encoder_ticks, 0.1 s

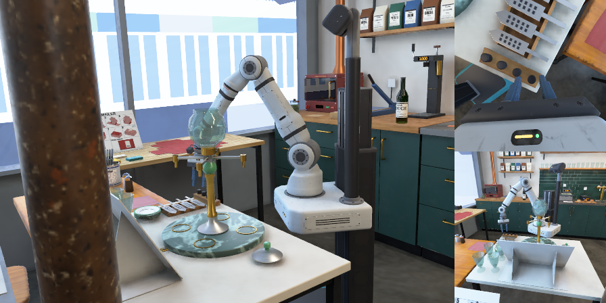R joints 29 25 119 25 39 -108, 485 -171 68, 14 22 -96, 86 -52 0, 38. Torso joints 399. Base. Camera 496 1560 557, -8 -98 -20, -99 9 -5
2381,2327,3399,2331,2488,820,38,399,0,0,2048

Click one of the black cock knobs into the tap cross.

2380,2326,3399,2327,2488,828,38,399,0,0,2048
